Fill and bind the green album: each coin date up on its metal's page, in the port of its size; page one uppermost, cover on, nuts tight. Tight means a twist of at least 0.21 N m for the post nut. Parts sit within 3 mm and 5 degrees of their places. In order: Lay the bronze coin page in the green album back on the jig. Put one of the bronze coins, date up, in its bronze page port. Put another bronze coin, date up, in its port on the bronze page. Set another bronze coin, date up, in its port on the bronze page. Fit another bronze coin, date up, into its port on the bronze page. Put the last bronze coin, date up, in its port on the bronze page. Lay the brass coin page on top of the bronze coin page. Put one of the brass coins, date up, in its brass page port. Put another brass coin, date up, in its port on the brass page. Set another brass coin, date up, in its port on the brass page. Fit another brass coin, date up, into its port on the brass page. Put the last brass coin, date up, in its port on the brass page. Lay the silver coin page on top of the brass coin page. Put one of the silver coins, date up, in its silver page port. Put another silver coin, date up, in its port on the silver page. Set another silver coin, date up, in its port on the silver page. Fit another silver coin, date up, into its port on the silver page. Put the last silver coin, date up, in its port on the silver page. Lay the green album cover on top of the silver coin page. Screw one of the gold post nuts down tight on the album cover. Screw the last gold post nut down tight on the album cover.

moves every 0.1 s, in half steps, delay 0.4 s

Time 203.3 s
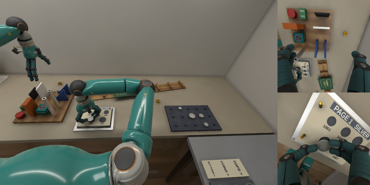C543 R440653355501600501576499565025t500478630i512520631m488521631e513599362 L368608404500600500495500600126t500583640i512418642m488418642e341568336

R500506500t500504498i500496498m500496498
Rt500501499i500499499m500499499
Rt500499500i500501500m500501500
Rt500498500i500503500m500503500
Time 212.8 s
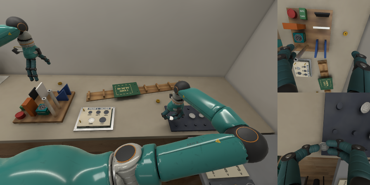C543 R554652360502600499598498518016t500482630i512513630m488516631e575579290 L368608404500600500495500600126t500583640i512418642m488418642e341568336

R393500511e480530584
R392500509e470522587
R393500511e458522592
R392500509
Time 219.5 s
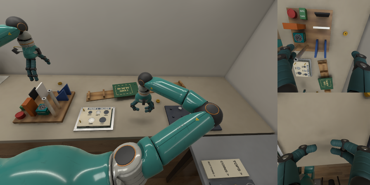C543 R517650370501600500600499500031t500475629i512524631m488524631e568590321 L368608404500600500495500600126t500583640i512418642m488418642e341569336

R609500501500510500500
R608500502500510500500
R608500502502508499500
R608502502502508499500
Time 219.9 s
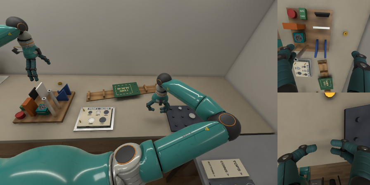C543 R540650371502600499600498493032t500475629i512524631m488524631e574586307 L368608404500600500495500600126t500583640i512418642m488418642e341569336

R606500500499508498500
R606500500499508498500
R608502502502508499500
R608502502502508499500
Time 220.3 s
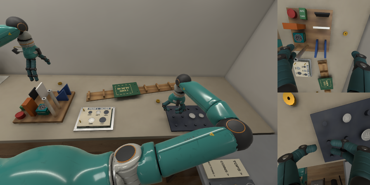C543 R563650371501600500599499487032t500475629i512524631m488524631e575583298 L368608404500600500495500600126t500583640i512418642m488418642e341569336

R602502501499508498500
R594504501499506498500
R578506501502504499500
R562506502502504499500
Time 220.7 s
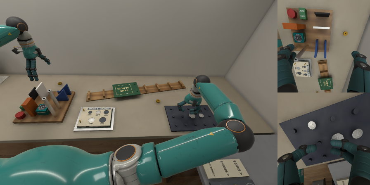C543 R586650371501600500598499481032t500475629i512524631m488524631e575583297 L368608404500600500495500600126t500583640i512418642m488418642e341569336

R540510500
R520514501
R508510501
hold
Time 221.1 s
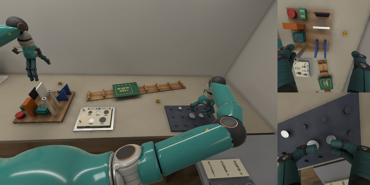C543 R605651371501600500597499477032t500475629i512524631m488524631e575586302 L368608404500600500495500600126t500583640i512418642m488418642e341569336

hold
hold
hold
R499508498
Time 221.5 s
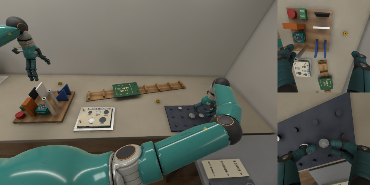C543 R609653371501600499597499476032t500475629i512524631m488524631e575589305 L368608404500600500495500600126t500583640i512418642m488418642e341569336

R499516496499502498500
R500520497
R502518499
R500514500
R498508501t500506500i500496500m500496500
R498504501t500507500i500489500m500489500
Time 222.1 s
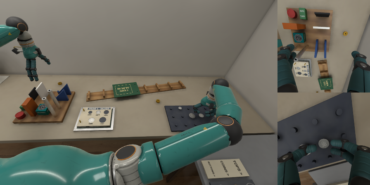C543 R609655371502600499597498475032t500475629i512524631m488524631e575589304 L368608404500600500495500600126t500583640i512418642m488418642e341569336

R500502500
Ri500495500m500495500
Rt500499499i500500499m500499499
Rt500502498i500499498m500498498
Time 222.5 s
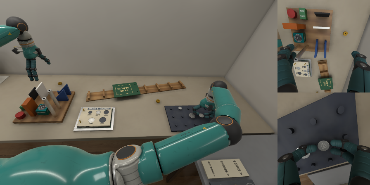C543 R609658370502600499597498475030t500476629i512523631m488523631e575589305 L368608404500600500495500600126t500583640i512418642m488418642e341569336

hold
Rt500504499i500497499m500497499
hold
hold
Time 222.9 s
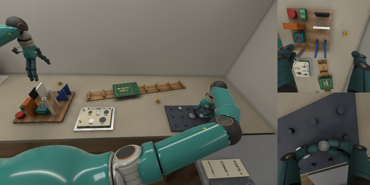C543 R609658370502600499597498475021t500479630i512517631m488517632e575589305 L368608404500600500495500600126t500583640i512418642m488418642e341569336

R500490500
R496480498
R475476498
R448478501t500504498
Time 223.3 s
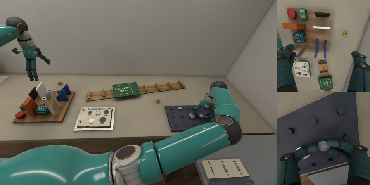C543 R609658370502600499597498475020t500479630i512517631m488517631e575589305 L368608404500600500495500600126t500583640i512418642m488418642e341569336

R421484500
R405490500
R397494500
R394496500
